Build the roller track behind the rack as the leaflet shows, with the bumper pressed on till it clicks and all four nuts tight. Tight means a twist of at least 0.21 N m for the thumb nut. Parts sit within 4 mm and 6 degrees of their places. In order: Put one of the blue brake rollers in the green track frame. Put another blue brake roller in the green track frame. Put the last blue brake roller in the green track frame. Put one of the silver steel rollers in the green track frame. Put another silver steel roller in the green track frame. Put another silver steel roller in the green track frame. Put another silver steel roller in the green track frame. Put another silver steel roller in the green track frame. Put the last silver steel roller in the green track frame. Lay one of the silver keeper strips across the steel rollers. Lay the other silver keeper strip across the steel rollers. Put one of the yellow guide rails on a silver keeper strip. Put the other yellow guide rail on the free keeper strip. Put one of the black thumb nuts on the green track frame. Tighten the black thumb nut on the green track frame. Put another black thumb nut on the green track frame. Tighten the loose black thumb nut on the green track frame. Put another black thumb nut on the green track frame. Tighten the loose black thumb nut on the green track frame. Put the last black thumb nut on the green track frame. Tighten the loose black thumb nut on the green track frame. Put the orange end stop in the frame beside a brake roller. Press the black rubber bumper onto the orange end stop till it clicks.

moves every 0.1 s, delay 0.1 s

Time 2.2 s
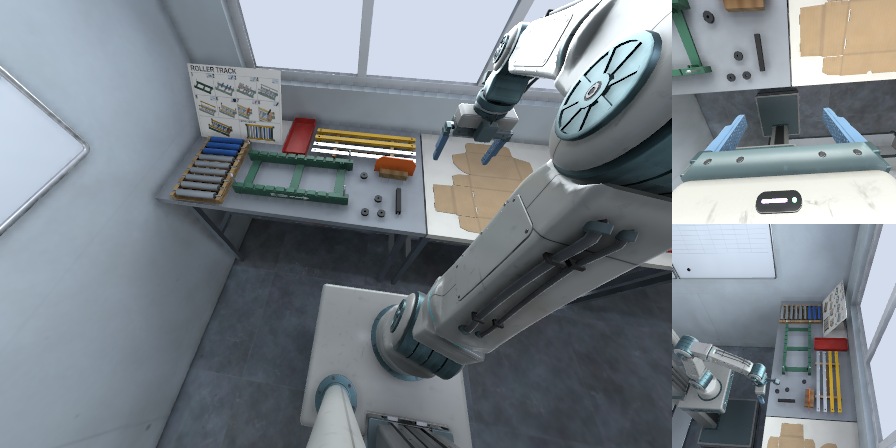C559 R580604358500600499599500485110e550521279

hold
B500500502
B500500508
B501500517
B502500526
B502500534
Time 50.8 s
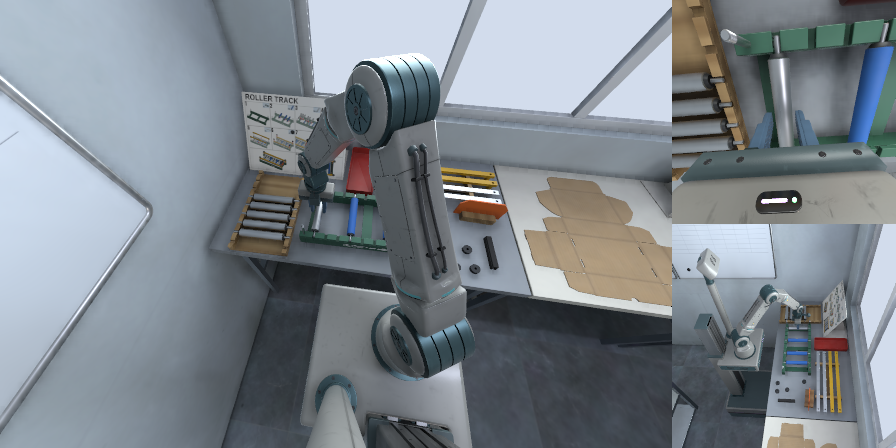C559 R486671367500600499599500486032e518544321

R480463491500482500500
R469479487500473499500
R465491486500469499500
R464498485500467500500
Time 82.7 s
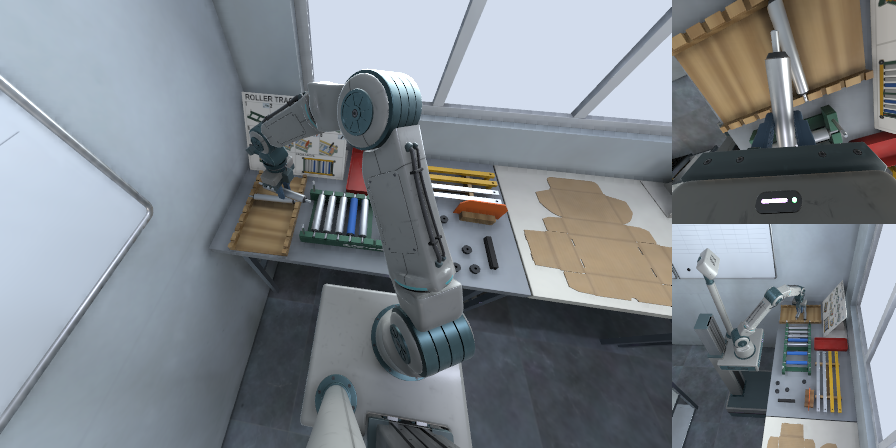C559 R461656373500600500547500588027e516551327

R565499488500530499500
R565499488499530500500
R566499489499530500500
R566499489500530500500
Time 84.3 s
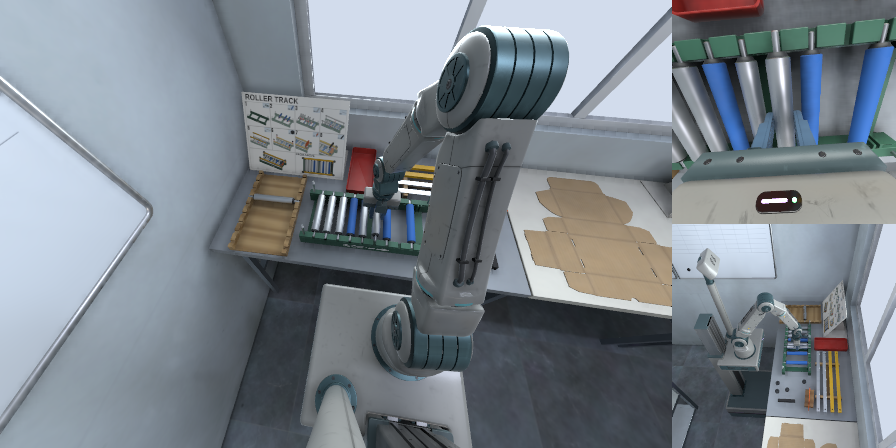C559 R537671359500600499599500486027e544536315

hold
hold
R500503500
R500508500
R500510500
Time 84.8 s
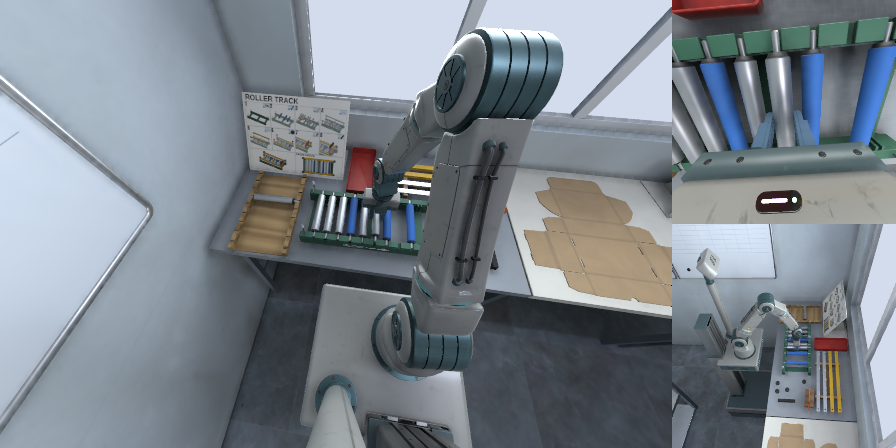C559 R537672359500600499599500486027e544537316

R500509500
R500507499
R500505500
R500503500
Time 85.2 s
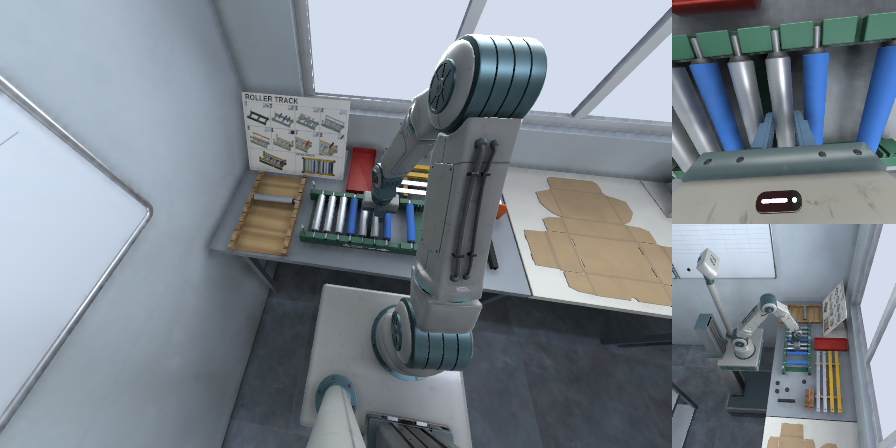C559 R537676359500600499599500486027e544539319

hold
hold
R500500500
hold
hold
hold
R500499500
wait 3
R500500500500500500514
R500500500500500500505
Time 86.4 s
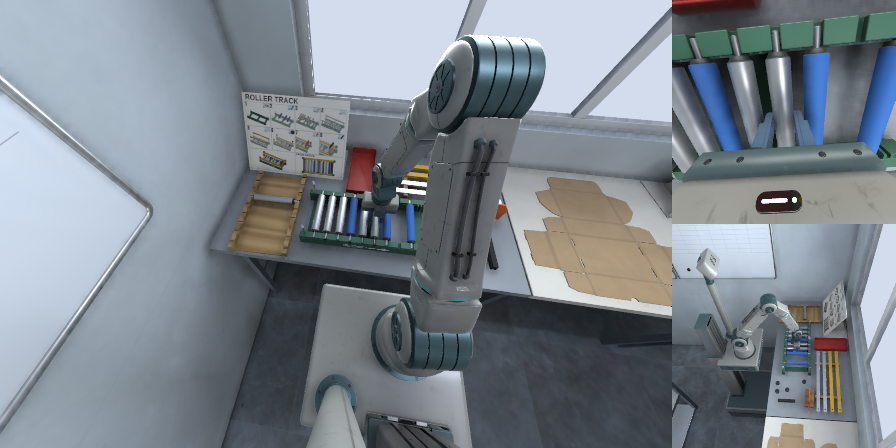C559 R537677359500600499599500486027e544539320

hold
hold
R500498500
R500491500
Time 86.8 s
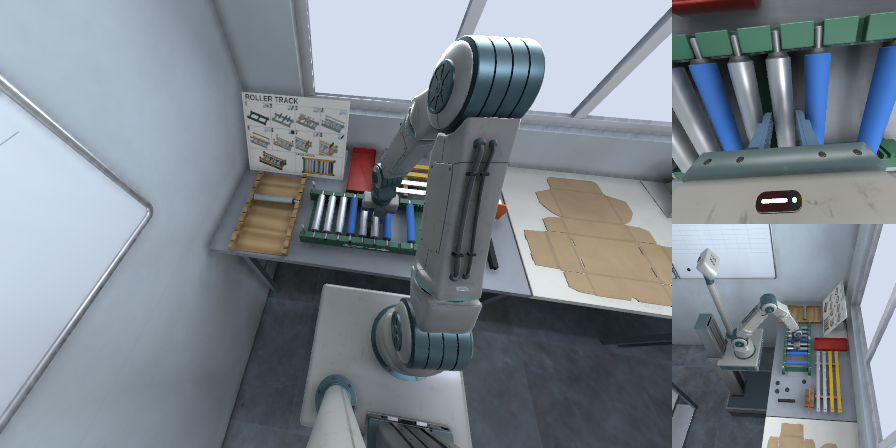C559 R537677359500600499599500486032e543539320

R500480500
R500464499
R494454500500498500500
R476458506500489500500
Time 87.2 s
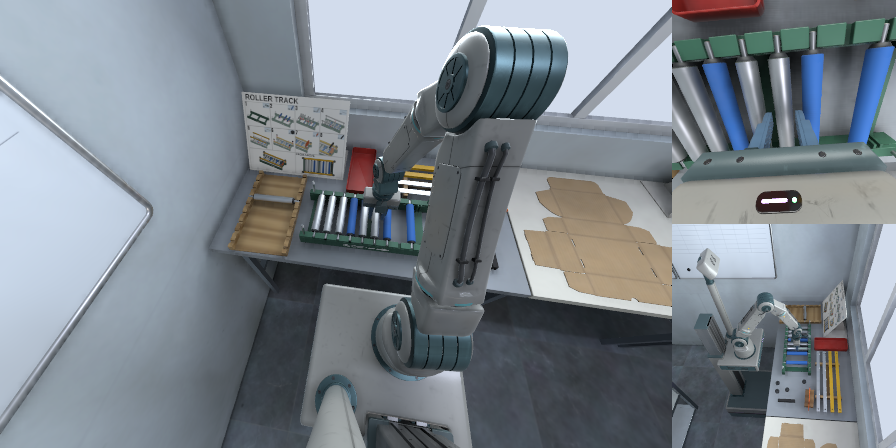C559 R537669359500600499599499486032e544535313

R458471512500480500500
R444486517500474500500
R438496518500472500500
R436500518500470500500
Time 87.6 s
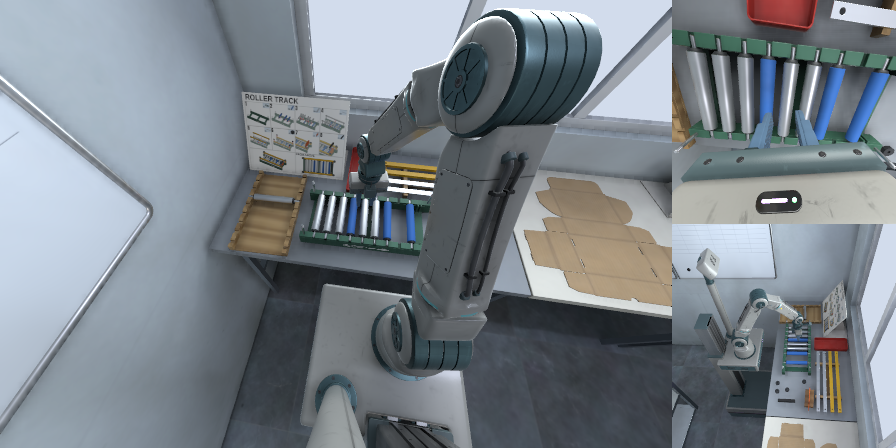C559 R525656362500600499600500505032e540531307

R436501518500470500500
R437500517500471500500
R437500517500471500500
R437500518500470501500
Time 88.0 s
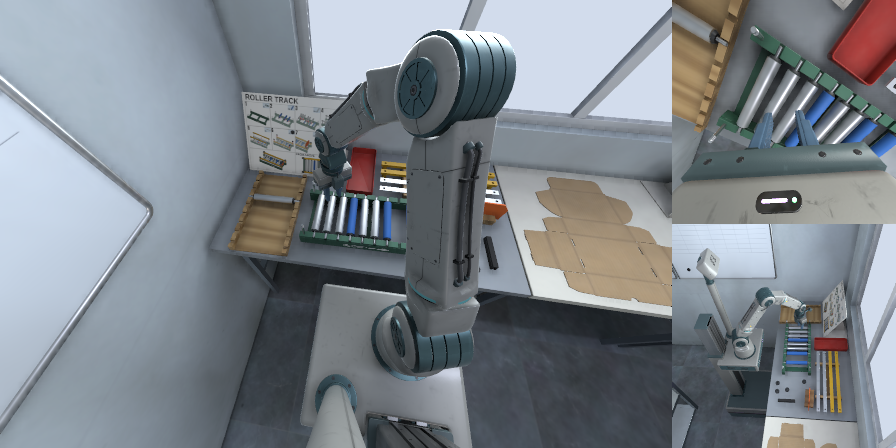C559 R499656370501600499589499546032e531538317

R437500518500470501500
R437500518500471500500
R437500518501471500500
R439502517501472500500
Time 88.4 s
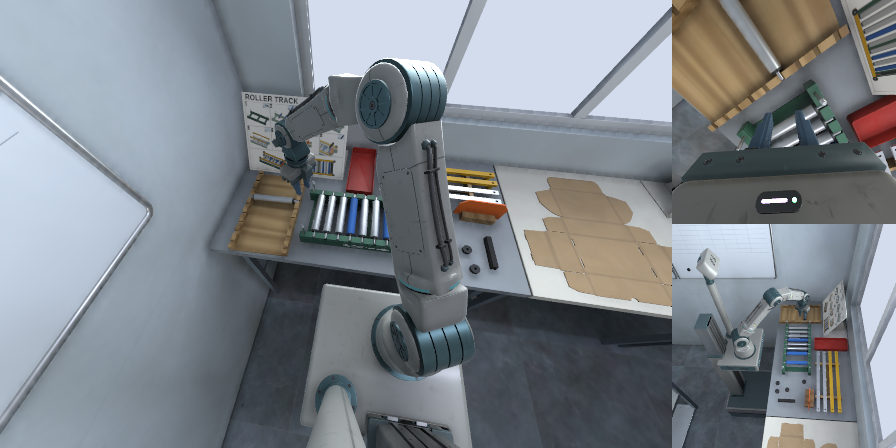C559 R469655379501600499557500582032e520549327

R444505516500474501500
R455514513500479501500
R467523510501484500500
R481528506501490500500
